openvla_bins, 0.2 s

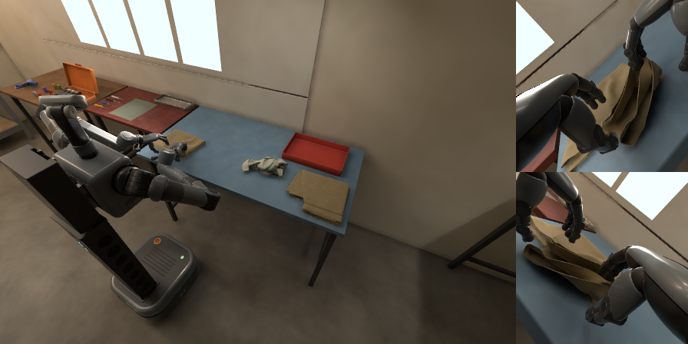R -481 -108 1414, 1 37 93, 6 -93 37, 61, tips 17 8 123, 27 85 125, 6 85 124, -16 86 121. L -608 -157 1458, 26 48 84, -67 72 -20, 61, tips 17 -8 123, 27 -86 125, 6 -85 125, -16 -85 121. Base. Camera 965, 1 -71 -70

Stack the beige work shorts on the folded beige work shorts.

128 129 128 128 128 128 161 128 128 128 128 128 128 128 128 128 128 128 128 128 128 128 126 127 131 161 128 128 128 128 128 128 128 128 128 128 128 128 128 128 128
